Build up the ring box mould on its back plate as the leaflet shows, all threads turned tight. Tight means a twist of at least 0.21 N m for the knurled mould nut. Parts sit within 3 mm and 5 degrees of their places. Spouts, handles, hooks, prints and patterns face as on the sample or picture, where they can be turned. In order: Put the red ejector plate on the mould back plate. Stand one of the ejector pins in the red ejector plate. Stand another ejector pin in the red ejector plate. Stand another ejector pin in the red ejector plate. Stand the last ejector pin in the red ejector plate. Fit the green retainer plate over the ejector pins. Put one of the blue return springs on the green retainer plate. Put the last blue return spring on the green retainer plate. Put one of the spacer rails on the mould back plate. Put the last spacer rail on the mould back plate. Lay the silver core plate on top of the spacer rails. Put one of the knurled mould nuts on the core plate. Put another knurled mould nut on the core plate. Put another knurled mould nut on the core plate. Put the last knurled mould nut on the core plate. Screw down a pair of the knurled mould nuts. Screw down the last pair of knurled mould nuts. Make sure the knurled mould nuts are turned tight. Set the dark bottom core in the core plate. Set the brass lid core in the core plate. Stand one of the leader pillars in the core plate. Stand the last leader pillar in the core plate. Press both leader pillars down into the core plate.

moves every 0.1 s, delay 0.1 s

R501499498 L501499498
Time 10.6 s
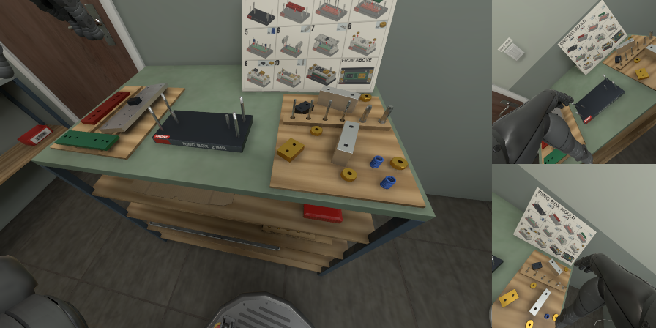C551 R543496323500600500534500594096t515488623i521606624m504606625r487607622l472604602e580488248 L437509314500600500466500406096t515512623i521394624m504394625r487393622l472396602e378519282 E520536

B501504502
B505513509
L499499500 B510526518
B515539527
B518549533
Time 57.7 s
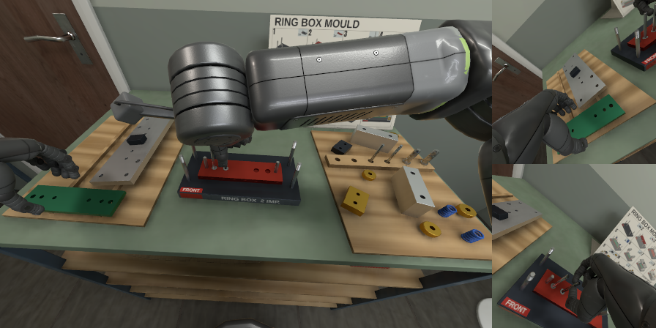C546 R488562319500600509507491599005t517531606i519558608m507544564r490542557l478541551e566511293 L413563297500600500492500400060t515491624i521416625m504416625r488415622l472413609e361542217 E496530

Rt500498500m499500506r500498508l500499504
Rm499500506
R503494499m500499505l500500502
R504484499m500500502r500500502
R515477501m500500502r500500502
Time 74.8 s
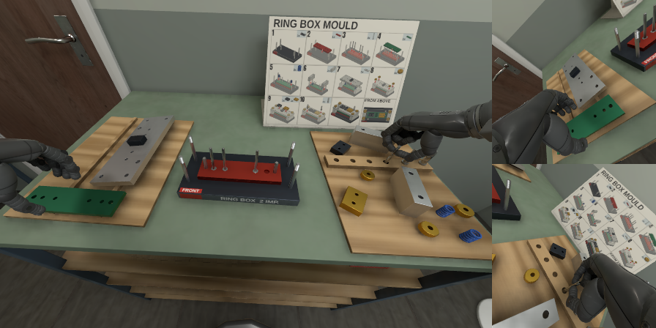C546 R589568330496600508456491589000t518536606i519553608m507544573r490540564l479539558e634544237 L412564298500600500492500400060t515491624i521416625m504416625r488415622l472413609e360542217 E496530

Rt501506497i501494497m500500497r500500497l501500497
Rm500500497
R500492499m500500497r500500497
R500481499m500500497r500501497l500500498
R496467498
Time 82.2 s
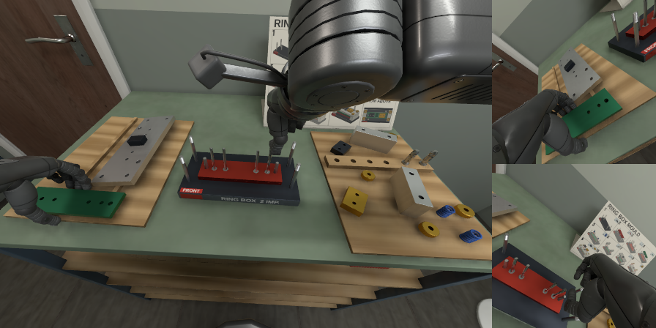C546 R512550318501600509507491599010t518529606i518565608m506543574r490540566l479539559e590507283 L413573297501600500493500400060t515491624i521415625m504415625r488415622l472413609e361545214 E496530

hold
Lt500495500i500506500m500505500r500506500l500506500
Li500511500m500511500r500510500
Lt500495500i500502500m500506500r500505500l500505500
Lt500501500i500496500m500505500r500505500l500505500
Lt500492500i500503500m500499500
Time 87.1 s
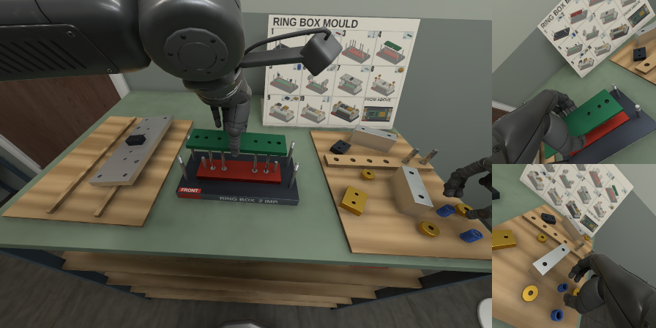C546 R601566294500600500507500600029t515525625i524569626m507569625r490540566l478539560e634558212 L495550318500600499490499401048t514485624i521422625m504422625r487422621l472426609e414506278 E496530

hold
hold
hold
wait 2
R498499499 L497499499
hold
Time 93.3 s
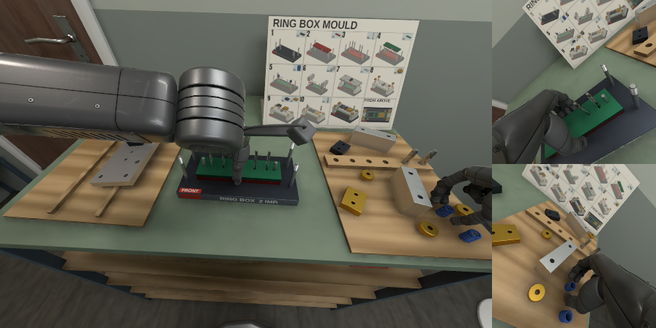C546 R600572294500600500507500600029t515525625i524569626m507569625r490540566l478539560e633559209 L495569318501600502491502400055t515489624i521419626m504418625r488419622l472423609e414513282 E496530

L499494499t500504500
L499489499t500501500
L500485499l500497499
L500485499
L499490499
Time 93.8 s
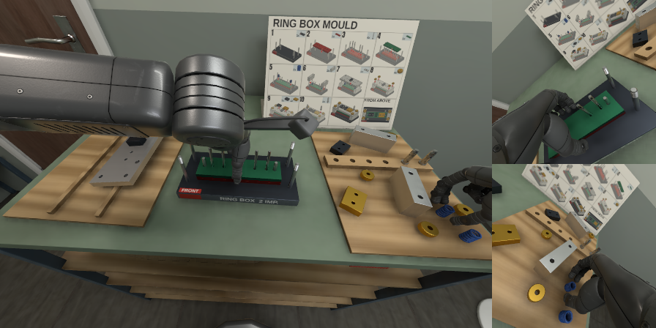C546 R600572294500600500507500600029t515525625i524569626m507569625r490540566l478539560e633559209 L496565318501600502491502400064t515493624i521414626m504414625r488413622l473413610e414511281 E496530

L499495499
hold
hold
hold
Rt500507500i500493500m500495500
Rt500512500i500488500m500489500
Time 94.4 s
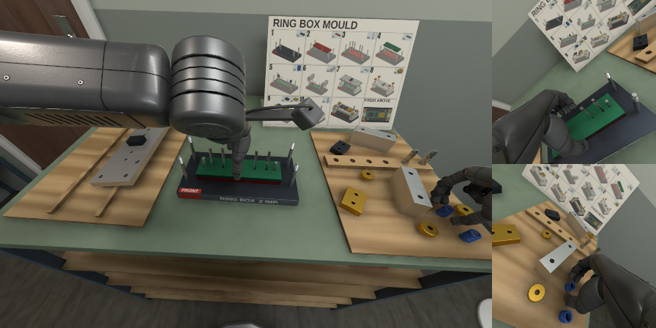C546 R600572294500600500507500600027t515526625i524568626m507568625r490540566l478539560e633559209 L495563318501600502491502400064t515493624i521414626m504414625r488413622l473411609e414511281 E496530

Rt500505499i500497499m500498500
Rt500509497i500495498m500496498r500500498l501500498
Rt500500499i500498500m500496500r500500501l501500500
Rt500502500i500497500m500498500r500500501
Rt500505499i499496499m500497499r500500499l500500499
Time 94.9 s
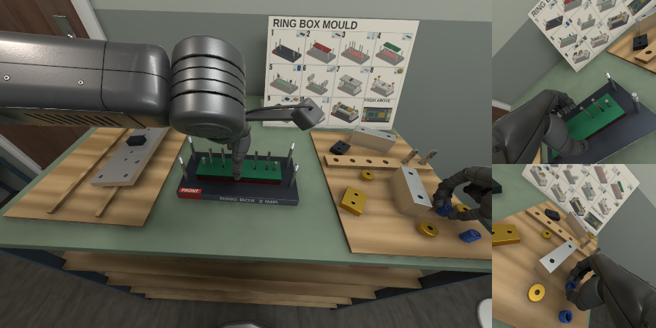C546 R600572294500600500507500600012t515533624i524560625m507561625r490540566l479539559e633559209 L496563318501600502491502400064t515493624i521414626m504414625r488413622l473411609e414511281 E496530

Rt501510497i499496498r500500497l500500497
Rm499497499
Rr500500497l501500497
Rt500505499i500497499r500500497
Rm500497499l500501498
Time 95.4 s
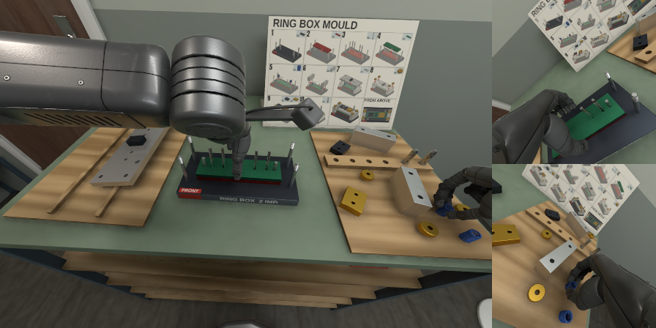C546 R600572294500600500507500600009t516536623i524559625m506561625r490540562l479540555e633559209 L496563318501600502491502400064t515493624i521414626m504414625r488413622l473411609e414511281 E496530

Rr500500497l500500498
R499497499l500500498 L499497499t500497500i500502500m500503500r500503500l500504500
R499487499 L499488499t500491500i500508500m500508500r500508500l500509500
R496476500t500506498r500501498l500501498 L498476500t500488500i500511500m500512500r500512500l500512500
R484466502 L492463502t500488500i500512500m500512500r500512500l500511500
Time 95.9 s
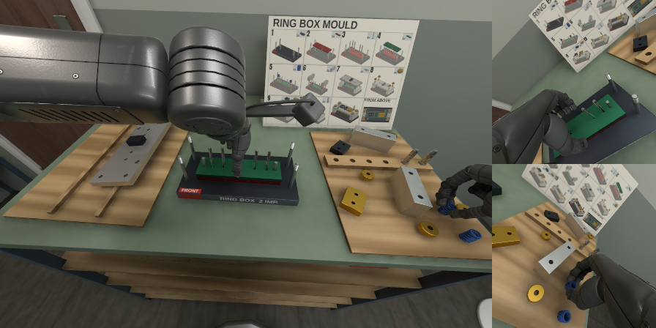C546 R599568294500600500507500600009t516536624i524559625m506561625r491540559l479540553e634558212 L495559318500600502491502400050t515486624i521421626m504421625r488421622l473420609e413510280 E496530

R471464505m500496498 L483460504500500499500t500491500i500505500m500505500r500505500l500505500e489487487
R457471507t500506498r499501499l500501499 L467471509501499498500t500497500i500505500m500504500r500504500l500504500e473496484
R448481509i499497499 L454488513501499496500t500497500e460509483
R444488509t500507498r499501499 L447502516501499496500i500503500e455519483
R444489510t500508498r500501499 L446506516502500496500t501491498i500506499m500504499r500501500e456522481
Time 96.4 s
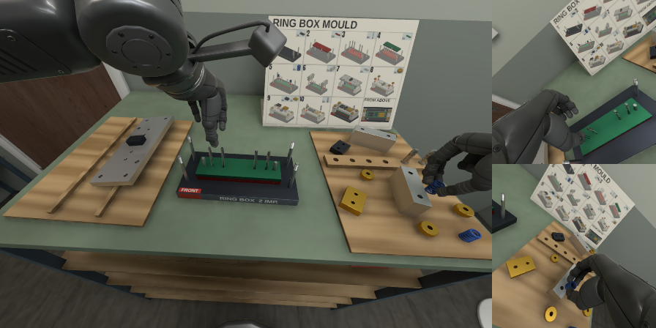C546 R579556298500600500507500600009t515536623i524559625m506561625r490541557l478542551e634543232 L479548324505600503492503400033t515477624i521429626m504429625r488428622l473427609e399510272 E496530

R445490509t500509497i499496499m500495498 L447508516502500496500t500499500i500501500m500501500e458524479
R445490509r500502499e479460548 L448508515502500496500i500499500e462524478
R445490509e474460547 L448508516502499497500e467524477
R445489510e468461546 L447507516502499497500m500499500e470522477
R445490509e463465545 L447509516502499496500t500501500e473522476
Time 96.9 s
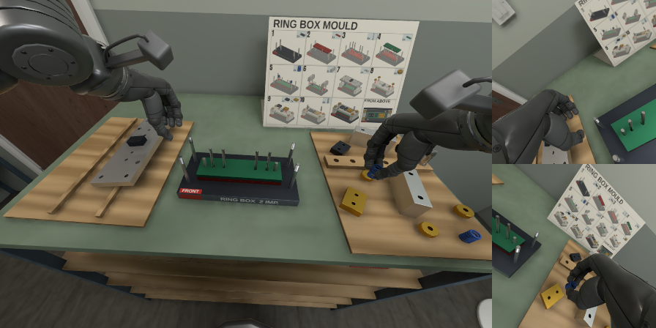C546 R552551304500600500507500600009t515536623i524559625m506561625r490543556l478542551e623524256 L454553332511599506493507400031t515476624i521430625m504430625r488429622l473427609e381522262 E496530

R444490509e458467543 L447508516502500496500
R445490509e456470538 L449509515502500496500
R445489510e452472535 L452510514502499496500
R446489510e450476531 L465513510
R445489509e447477527 L478514506
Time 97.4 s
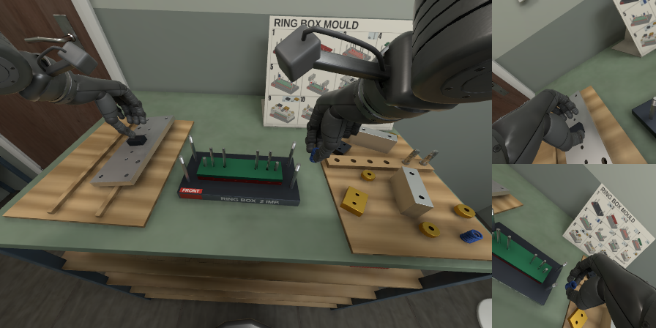C546 R524547309500600500507500600009t515536623i524559625m506561625r490543556l478542551e601508275 L430559340518598509494510401032t515477624i521430625m504430625r488429622l473427609e372531251 E496530

R446490509 L491510503
R447490509
R447490510
R446490510
R446491509e445490509
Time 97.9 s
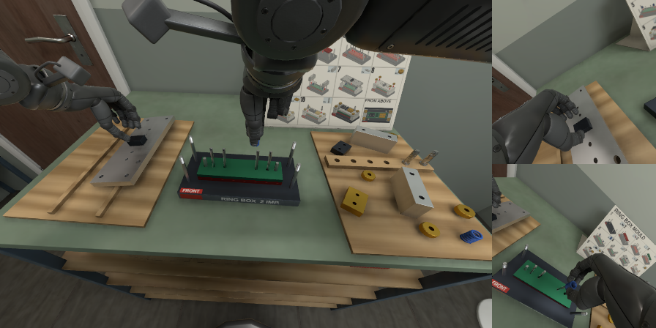C546 R494542315500600500507500600009t515536623i524559625m506561625r490543556l478542551e574501285 L428562341517598509494510401032t515477624i521430625m504430625r488429622l473427609e371533250 E496530

R448495509e447493506
R456509508e455500506
R466525506e465511510
R481533503e480514510
R493531501
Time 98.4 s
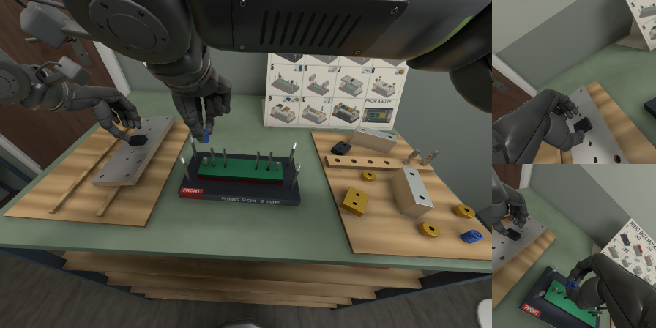C546 R476549318500600500507500600009t515536623i524559625m506561625r490543556l478542551e555502289 L428561341517598509494510401032t515477624i521430625m504430625r488429622l473427609e371532250 E496530

R501522499
R502513498
hold
R501501499
hold
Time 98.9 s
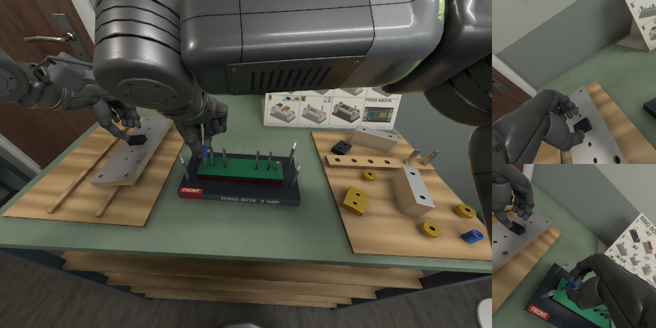C546 R476556318500600500507500600009t515536623i524559625m506561625r490543556l478542551e554504290 L428561341517598509494510401032t515477624i521430625m504430625r488429622l473427609e371532250 E496530

hold
hold
hold
hold
R503499499 L503498499
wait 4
R501500500
R500501500
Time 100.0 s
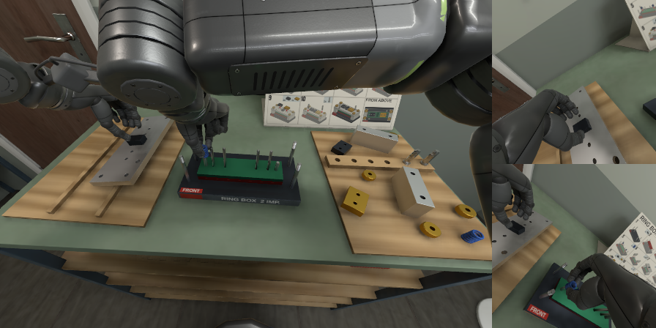C546 R477556318500600500507500600009t515536623i524559625m506561625r490543556l478542551e555504290 L428561341517598509494510401032t515477624i521430625m504430625r488429622l473427609e371532250 E496530

R500501500t499508497m500494497
hold
R501501499
R501503499
R501505499
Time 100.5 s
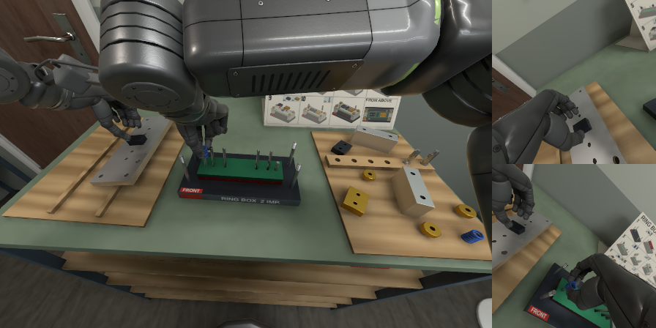C546 R476557318500600500507500600009t515536623i523559625m506560624r490543556l478542551e555505291 L428561341517598509494510401032t515477624i521430625m504430625r488429622l473427609e371532250 E496530

R501504499
R501504499
R501505499
R501505499
R501505499
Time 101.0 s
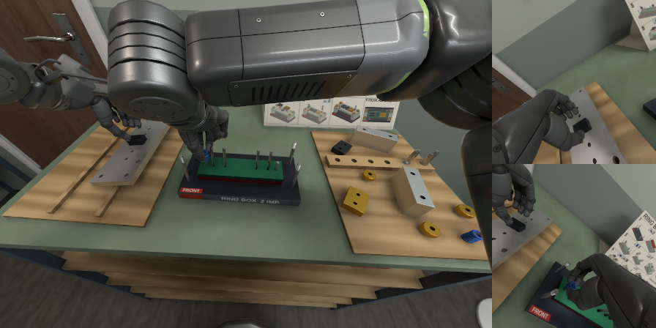C546 R476560319500600500507500600009t515536623i523559625m506560624r490543556l478542551e555506292 L428561341517598509494510401032t515477624i521430625m504430625r488429622l473427609e371532250 E496530

R501504499
R501505499
R501504499
R501505499
hold
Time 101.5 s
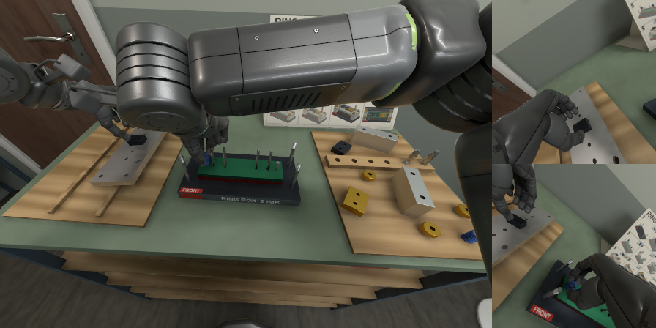C546 R476563318500600500507500600009t515536623i523559625m506560624r490543556l478542551e554508292 L428561341517598509494510401032t515477624i521430625m504430625r488429622l473427609e371532250 E496530

hold
hold
Rt500506499i500499500m500497499
Rt500501500m500499500
Rt500499500i500501500m500501500
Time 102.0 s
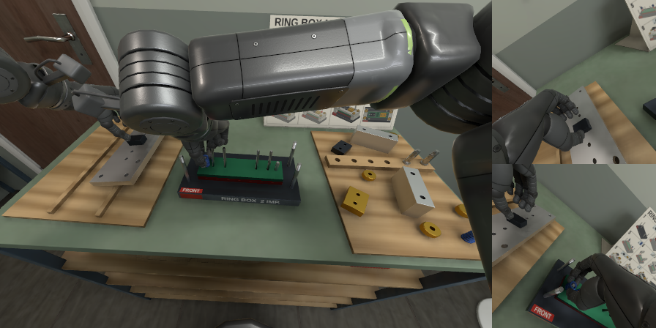C546 R476563318500600500507500600009t515535624i524559625m506561624r490543556l478542551e554508293 L428561341517598509494510401032t515477624i521430625m504430625r488429622l473427609e371532250 E496530

Rt500499500i500502500m500501500
Rt500498500i500503500m500502500
Rt500498500i500503500m500503500
Rt500493500i500507500m500507500r500498502l500499502
Rt500493500i500507500r500499504l500499503
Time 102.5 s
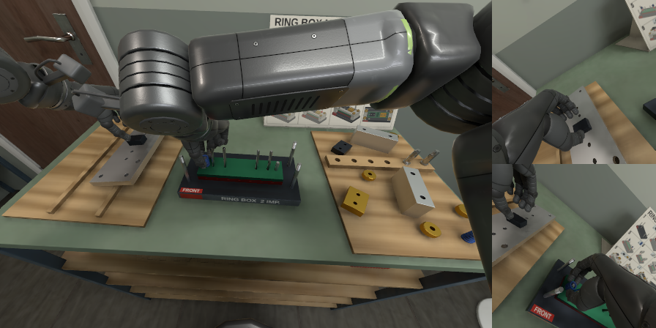C546 R476563318500600500507500600015t514532624i524562625m506564625r490543556l478542551e554508292 L428561341517598509494510401032t515477624i521430625m504430625r488429622l473427609e371532250 E496530

Rt501494500r500498507l501497504
Rt501496501m500501501l501499505
R501494499r500500504
R501483499r500500502l500500503
R505470498r500500502e504486492
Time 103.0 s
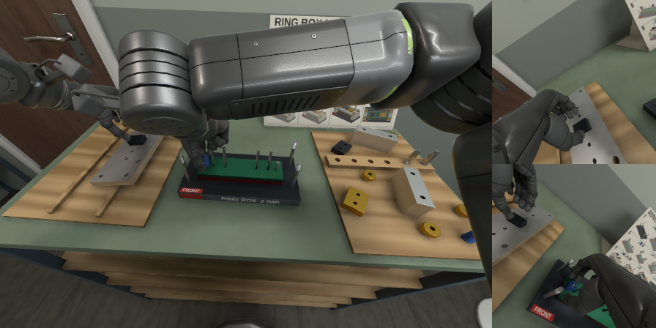C546 R476562318500600500507500600029t515524625i524569625m506569625r490541563l479540557e554507292 L428561341517598509494510401032t515477624i521430625m504430625r488429622l473427609e371532250 E496530

R514459496l500500502
R527459492500499500500
R542474487500497500500r500499501
R553490484500496500500
R558499483500496500500e559505488
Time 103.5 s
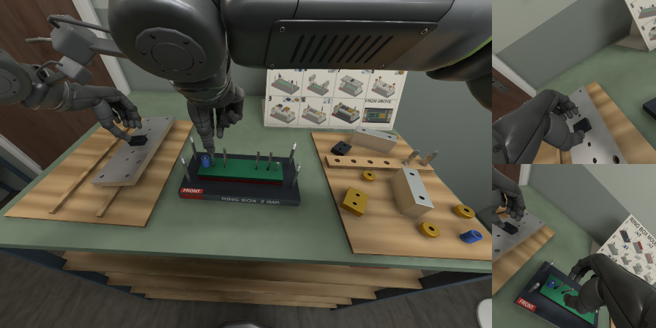C546 R488547315500600500504500600029t515524625i524569625m506569626r490541565l478539559e571502287 L428561341518598509494510401032t515477624i521430625m504430625r488429622l473427609e372532251 E496530

R558501483500497500500e558507484
R558502482500497499500e558510480
R558503482499497499500e557515477
R558502483499496499500 L501499499
R558502483500496500500
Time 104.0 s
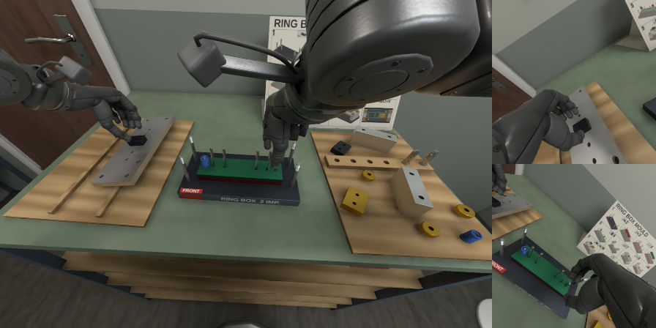C546 R517548307500600500499500600029t515524625i524569625m506569626r490540566l478539559e600508276 L428561341518598509494510401032t515477624i521430625m504430625r488429622l473427609e371532250 E496530

R558502483500497500500
R558502483500497500500
R558502483499497499500
R557503483499497499500
R557503483500497500500
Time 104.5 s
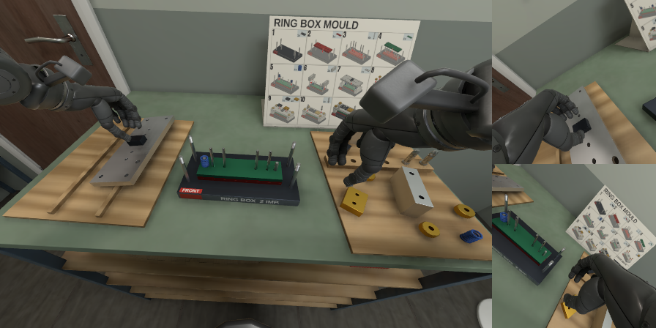C546 R545550299500600500493500600029t515524625i524569625m506569626r490540566l478539559e624525255 L428561341517598509494510401032t515477624i521430625m504430625r488429622l473427609e371532251 E496530

R557502482500496500500
R558502482500496500500
R557502483499497499500
R558502483500497499500
R557502483500497499500e504538452
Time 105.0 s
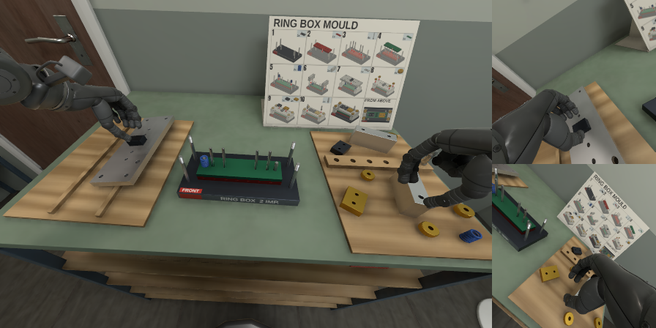C546 R574552290500600500487500599029t515524625i524569625m506569626r490540566l478539559e635546227 L428561341517598509494510401032t515477624i521430625m504430625r488429622l473427609e371532251 E496530

R557503483500496500500e498537458
R554507483500496500500e495535465
R548517485500497499500
R536528488499498499500
R519531494
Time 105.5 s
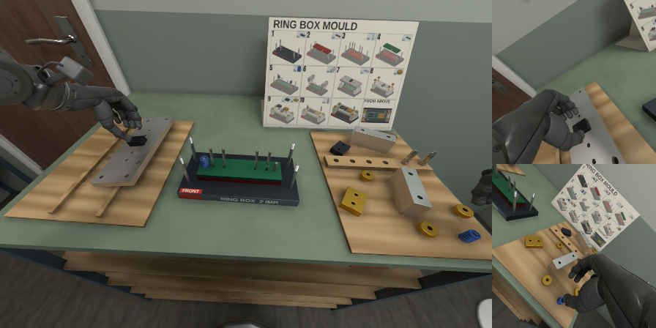C546 R600558283500600500481500598029t515524625i524569625m506569626r490540566l478539559e633563208 L428562341517598509494510401032t515477624i521430625m504430625r488429622l473427609e371533251 E496530

R507525498
R500513499
hold
R499499499
hold
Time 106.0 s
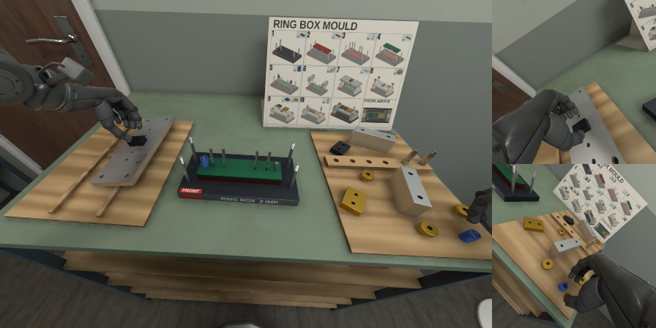C546 R604566282500600500481500598029t515524625i524569625m506569626r490540566l478539559e631567203 L428562341517598509494510401032t515477624i521430625m504430625r488429622l473427609e371533251 E496530

hold
hold
R499499499
R498499499 L498499499
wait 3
R497506500
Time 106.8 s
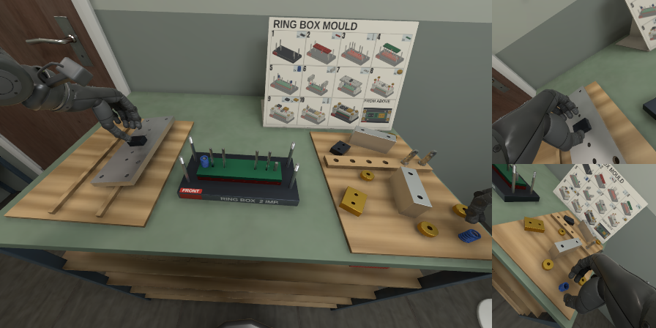C546 R603566282500600500481500598029t515524625i524569625m506569626r490540566l478539559e631567203 L428562341517598509494510401032t515477624i521430625m504430625r488429622l473427609e371533251 E496530

R495513500501500500500
R496515500e496508493
R498511499e496508496
R499506499e498504498
hold
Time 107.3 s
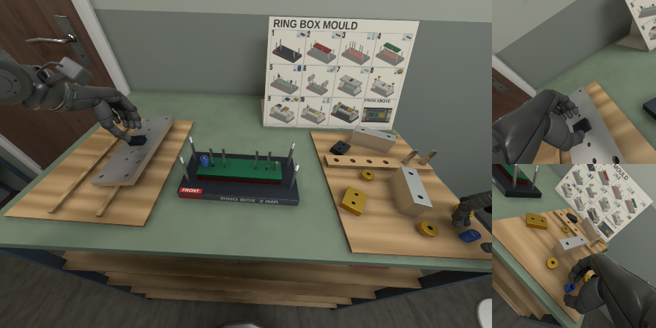C546 R602572282500600500481500598029t515524625i524569625m506569626r490540566l478539559e629569200 L428562341517598509494510401032t515477624i521430625m504430625r488429622l473427609e371533251 E496530

hold
hold
hold
Rt500507500i500496501m500494500
Rt500512500i500490501m500489500
Rt500506500i500491500m500492500
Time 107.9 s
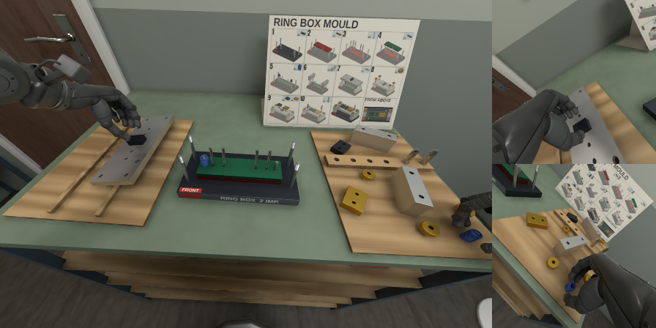C546 R602572282500600500481500598019t515530625i524565626m506564626r490540566l478539559e630569199 L428561341517598509494510401032t515477624i521430625m504430625r488429622l473427609e371533251 E496530

Rt500506499i500497499m500497499
Rt501510497i499496498m500495498r500500497l501500498
Rt500508498i499498499m500497499
Rt500504499m500497499r500500497l501500497
Rt499505499m500497499r500500497
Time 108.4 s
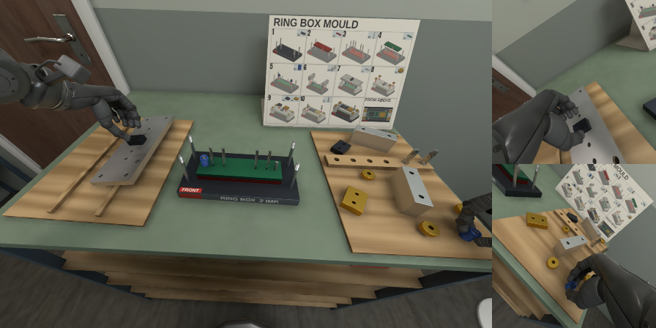C546 R602572282500600500481500598010t516535624i523560625m506560626r490540563l479539558e630569199 L428561341517598509494510401032t515477624i521430625m504430625r488429622l473427609e371533251 E496530

Rt500506498i500497499m500496498l500500498
Rt500507498r500500497l500500498
Rr500500497l500500498
R500497499l500501498
R499486499r500501498l500501498
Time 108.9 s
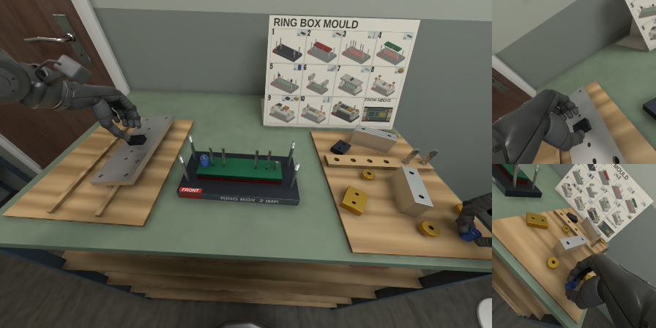C546 R602572282500600500481500598009t516535624i524560625m506560625r490540559l479540554e630569199 L428561341517598509494510401032t515477624i521430625m504430625r488429622l473427609e371532251 E496530

R496474500l500501498
R484465506500501500500i499497499m500496498r500501498l500501498
R469464512500503500500t500507498
R455472517500504500500r499501499l500501499
R447482519500505500500
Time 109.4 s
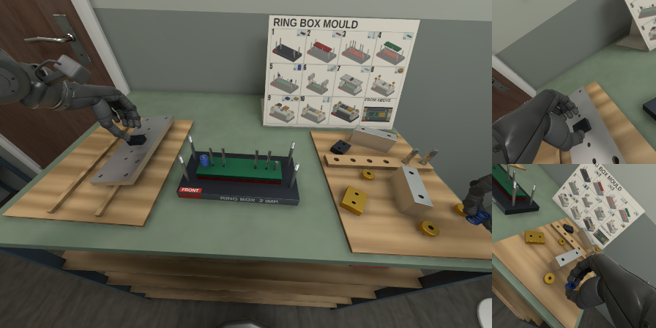C546 R589557287500600500485500599009t516535624i523560625m506560625r490541557l478542551e635556214 L428561341517598509494510401032t515477624i521430625m504430625r488429622l473427609e371532251 E496530

R445488520500505500500r500502499
R445488520500505500500t499508498
R444488520500505500500t499509497i500496499m500495498e490455558
R444488521500505500500e483453559
R445488520501505500500e476454556
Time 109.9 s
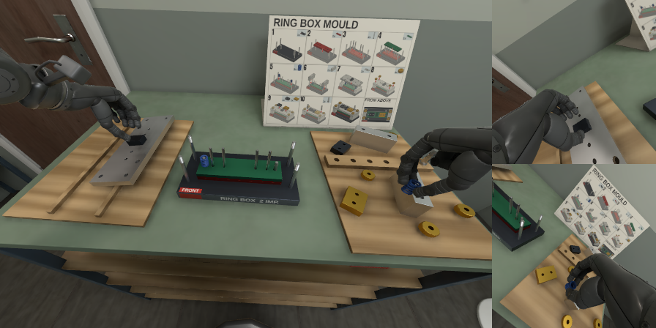C546 R564552297501600500492500600009t515536624i524560625m506560625r490543556l478542551e632535242 L428561341517598509494510401032t515477624i521430625m504430625r488429622l473427609e371533251 E496530

R445489520500505501500e469458555
R444489521500505501500e462459553
R444489521500505501500e457462549
R444489520501504500500e453465544
R445489520501504500500
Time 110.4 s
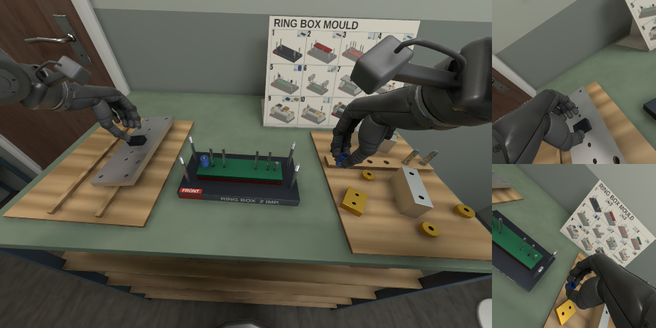C546 R536547308500600499501501600009t515536624i524559625m506560625r490543556l478542551e612514267 L428561341517598509494510401032t515477624i521430625m504430625r488429622l473427609e371533250 E496530

R446494520501505500500
R450503519500505501500
R465516513
R482525507501501501500e484505514
R496523501t501509497i499496499e496506506
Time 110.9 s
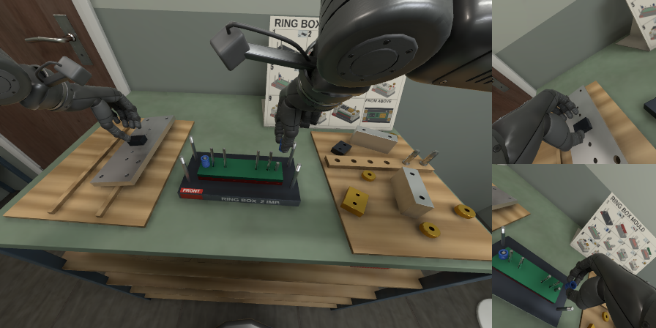C546 R516551316500600500507500600009t515536624i524559625m506560625r490543556l478542551e593509281 L428562341517598509494510401032t515477624i521430625m504430625r488429622l473427609e371533250 E496530

R500515499
R501506498500500500500
hold
hold
hold
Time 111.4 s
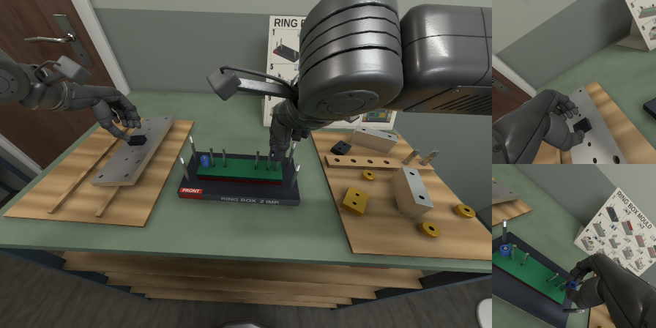C546 R515556316500600500507500600009t516536624i524559625m506560625r490543556l478542551e593510282 L428561341517598509494510401032t515477624i521430625m504430625r488429622l473427609e371533250 E496530

hold
hold
hold
R502499500
hold
R502499499
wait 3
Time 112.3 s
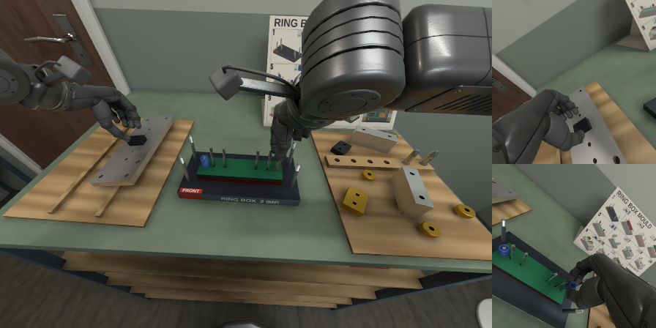C546 R516556316500600500507500600009t516536624i524559625m506560625r490543556l478542551e593510282 L428561341517598509494510401032t515477624i521430625m504430625r488429622l473427609e371533250 E496530

R501500499
R501501499
R501502498
hold
R501501499
R501503499
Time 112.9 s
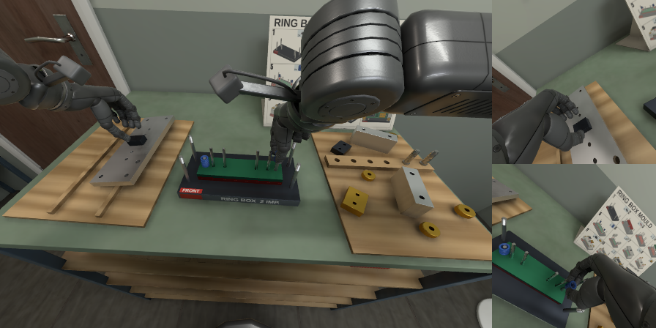C546 R516557316500600500507500600009t516536624i524559625m506560625r490543556l478542551e593510282 L428561341517598509494510401032t515477624i521430625m504430625r488429622l473427609e371532250 E496530

R501504499
R501505499
R501505499
R501505499t499509497i499495498
R500504499
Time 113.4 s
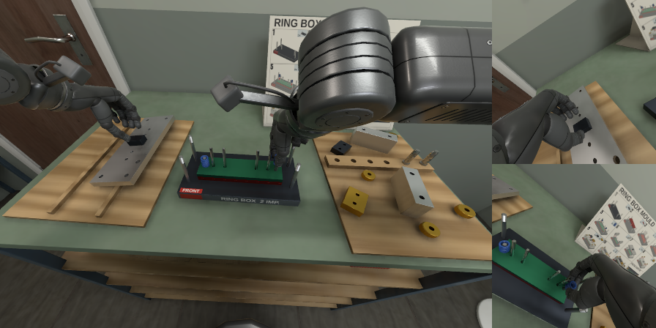C546 R516560316500600500507500600009t516536624i524559625m506560625r490543556l478542551e593512283 L428561341517598509494510401032t515477624i521430625m504430625r488429622l473427609e371533250 E496530

R500505499
R501505499t500507498i499497499m500496499
R501505499t500505499i499498499m500497499
R501505499
R501505499
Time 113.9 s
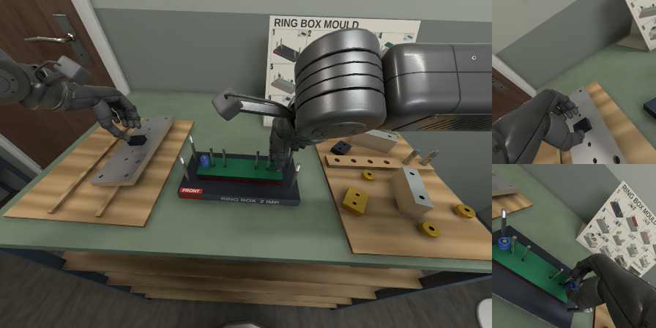C546 R516562316500600500507500600010t515535624i524559624m507560625r490543556l478542551e593513284 L428561341517598509494510401032t515477624i521430625m504430625r488429622l473427609e371533250 E496530

R501503499t500506498
hold
hold
hold
Rt500503499i500498499m500498499
Rt500500501i500499500m500499500
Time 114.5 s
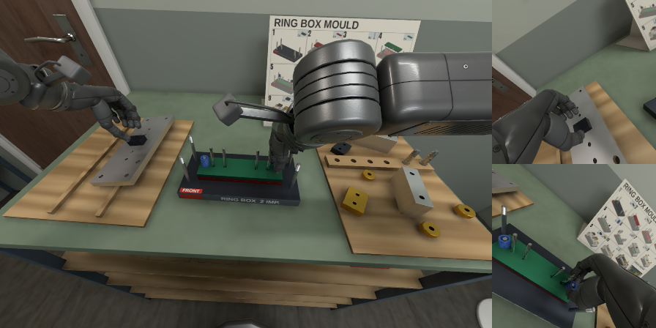C546 R516564316500600500507500600010t515535624i524559624m507560625r490543556l478542551e594514284 L428561341517598509494510401032t515477624i521430625m504430625r488429622l473427609e371532250 E496530

Rt500499500i500501500m500501500
Rt500499500i500502500m500502500
Rt500498499i500503500m500503500
Rt500497500i500503500m500503500
Rt500492500i500507501m500507500r500499504l501498502
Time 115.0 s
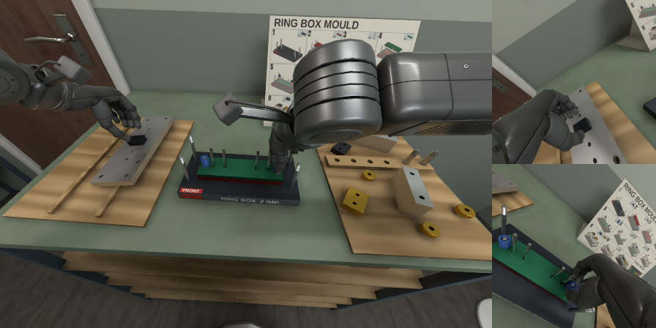C546 R516563316500600500507500600014t515533624i524562625m507563625r490543556l478542551e594513284 L428561341517598509494510401032t515477624i521430625m504430625r488429622l473427609e371533250 E496530

Rl500499503
Rr500498507l501498506
hold
Rr499500503l500500503
Rr500500502l500500502
